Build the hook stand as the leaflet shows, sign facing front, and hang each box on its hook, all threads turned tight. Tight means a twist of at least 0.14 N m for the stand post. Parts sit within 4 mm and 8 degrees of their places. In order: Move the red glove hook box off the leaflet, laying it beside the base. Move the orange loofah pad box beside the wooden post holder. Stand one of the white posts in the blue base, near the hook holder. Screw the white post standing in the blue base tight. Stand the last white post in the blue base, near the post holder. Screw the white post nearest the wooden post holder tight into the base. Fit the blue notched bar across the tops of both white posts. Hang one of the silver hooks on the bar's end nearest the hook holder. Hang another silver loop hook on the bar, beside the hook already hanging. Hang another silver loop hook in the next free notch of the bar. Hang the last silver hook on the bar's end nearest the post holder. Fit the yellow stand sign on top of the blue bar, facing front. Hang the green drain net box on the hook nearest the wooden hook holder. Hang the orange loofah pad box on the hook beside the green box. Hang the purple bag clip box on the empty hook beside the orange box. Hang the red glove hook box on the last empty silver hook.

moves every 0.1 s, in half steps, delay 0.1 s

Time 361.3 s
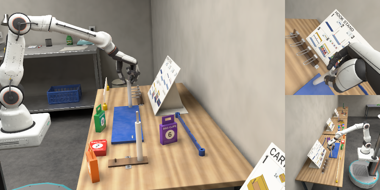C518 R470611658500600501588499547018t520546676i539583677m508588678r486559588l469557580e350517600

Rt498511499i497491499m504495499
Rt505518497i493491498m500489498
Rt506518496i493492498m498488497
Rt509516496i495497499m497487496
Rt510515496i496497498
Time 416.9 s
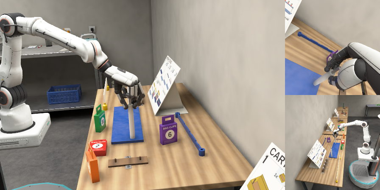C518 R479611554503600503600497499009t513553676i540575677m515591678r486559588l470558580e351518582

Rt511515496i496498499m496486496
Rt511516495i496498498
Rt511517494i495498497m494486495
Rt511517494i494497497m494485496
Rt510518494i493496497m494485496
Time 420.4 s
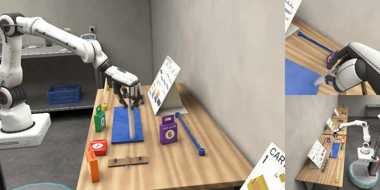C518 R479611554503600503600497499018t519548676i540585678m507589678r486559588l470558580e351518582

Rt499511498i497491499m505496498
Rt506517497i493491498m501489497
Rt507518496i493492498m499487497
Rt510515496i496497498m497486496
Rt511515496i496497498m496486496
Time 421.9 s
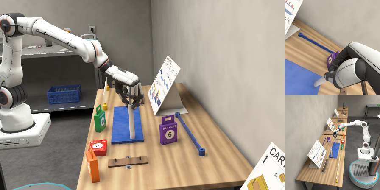C518 R480611555503600503600497499006t531557676i528583676m505584680r486559588l470558580e351518582

Rt500493501i503508501m497496498
Rt496493501i505503501m500501499
Rt492496500i507497500m503506499
Rt491497500i507495500m505508500
Rt501500500i499501500m500499500
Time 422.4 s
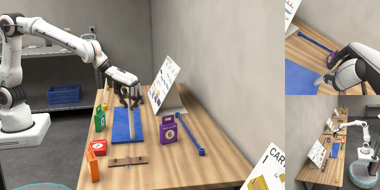C518 R479611554503600503600497498017t529549676i533591678m501582678r486559588l470558580e351518582

Rt500498501i497502501m501501501r500499502l500499502
Rt497496500i497502500m504504500r500498505
Rt494495500i500499500l500500502
Rt496504500i500495500m505496500r500499504l501499503
Rt498504500i500496500m502496500
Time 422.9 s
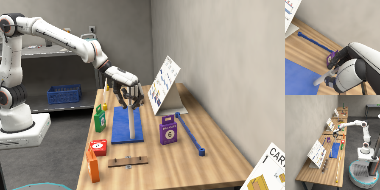C518 R479611554503600503600497499025t522544676i534590678m508589678r486557593l469557582e351518582

Ri500496500m501499500
Rt500504500i500495500m500502499
hold
Ri500501500
Rt501511496i499494497m499492497r500500498l500500499
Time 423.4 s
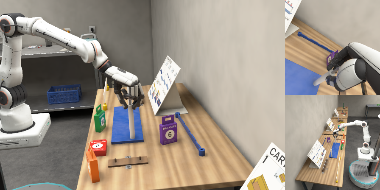C518 R479611554503600503600497498016t521549677i534585679m509589678r486557594l470556584e351518582

Rt502524491i498487495m499486494r500500496l500500496
Rt503529488i497483494m499483493r500500496l501500496
Rr500500496l501501496
R498498499500508500500t504528489r500500496l501501496
R498498499500520500500t504530488i497485495m499484494r500500496
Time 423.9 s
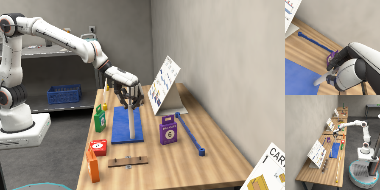C518 R479611554503600503600497499012t521552676i534583677m509586677r486557590l470556580e351518582

R497496501500528500500t505534486i497483494m499482493r500501496l500501497
R497496501500530500500i497484494m499482492r499501496l500501497
R500496500498528499500r499501496l500501497
R500496500498526499500r499501496l500501497
R500496500500524500500
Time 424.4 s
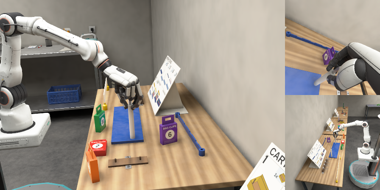C518 R479611554503600502596498473010t518552676i535581677m508586678r486558583l470558574e349517585

R500496500500520500500
R498496499500520500500t511533485m500481491r500502498l500501499
R498496499498520499500
R498496499498516499500
R498496499500510500500t513533486r500502499
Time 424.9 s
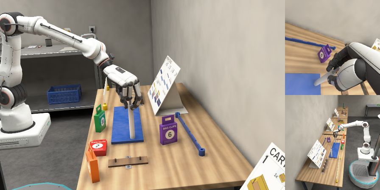C518 R479612554504600501590497456010t516553675i535580677m508587678r486560580l469559572e348517586

R498496499500508500500
R498496499500508500500
R498496499500508500500
R499496497500508500500t514534486m499480491
R499496497500508500500
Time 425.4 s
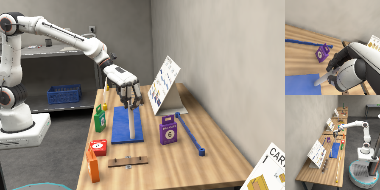C518 R479612554504600501587497450010t516553675i535580677m509587678r486561579l469559572e349517586

R498496499500508500500
R498496499502508501500t515534485i496486494
R498496499502508501500
R498496499500508500500
R498498499500500500500
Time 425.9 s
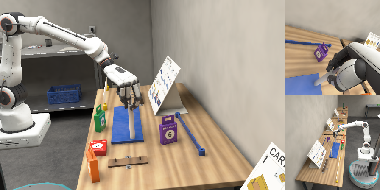C518 R479612554504600501583497445010t517553675i534580677m508587678r486561579l469559572e349517587

hold
Rt516534485
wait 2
Rt515530488i496487495m500482492
Rt507514496i498494498m500492497
Rt499500500i500501500m499500500
Rt500499500m499501500
Rt500499500i500502500m500501500
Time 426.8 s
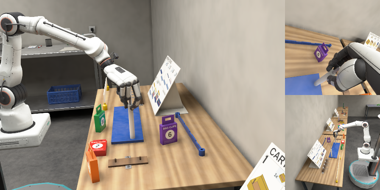C518 R479611554504600501584497446014t517550676i535582677m508588678r486561579l469559572e349517587

Rt500499500i500502500m500502500
Rt500497500i500504500m500504500
Rt502492500i499507500m501506499r500498506l501498505
Rt504492501i499508501m501503500r500498505l500498504
Rt504495501i499505501m501500500r500497510l501497508
Rm500497500r500499506l500499505
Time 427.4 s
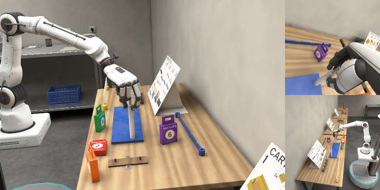C518 R479612554504600501584498445029t520542676i534591678m509594678r486559584l469558576e349517587

R497476501r500500505l500500504
R497446501i500499500r500500503l500500502
R499426502r500500503l501500502
R503426503l501500502
R521456518496494501500r500499502l501500502
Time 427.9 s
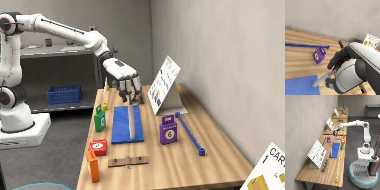C518 R479600555504600501584497445028t521542677i534591678m509591678r486558592l469556582e346516587

R550492538491486501500l500499502
R571524552489482502500
R583532555487478502500l500499501
R583534554485476501500
R586538550483474501500l501500500
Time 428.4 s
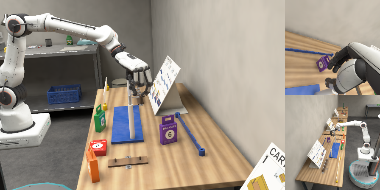C518 R493601564502600493590495457028t521542677i534591678m509591678r486557594l469555584e358519588

R586546538483474501500
R583554522485474499500
R581560504486472497500
R580564489484470497500
R578562482487472496500
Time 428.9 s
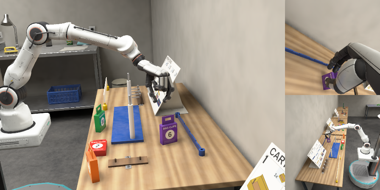C518 R516614572503598479598493481028t521542677i534591678m509591678r486557594l470555585e379530589

R581562485487472496500
R581560492487474496500
R580560493487476496500
R565550495489482494500
R548538495493486496500
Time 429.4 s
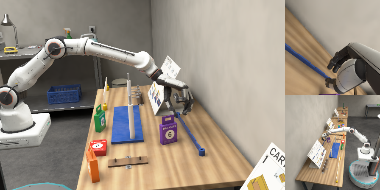C518 R539631570510594469599492507028t521542677i534591678m509591678r486557594l470555585e398548587

R526528498
R510524497
R499514497
R497504497
hold
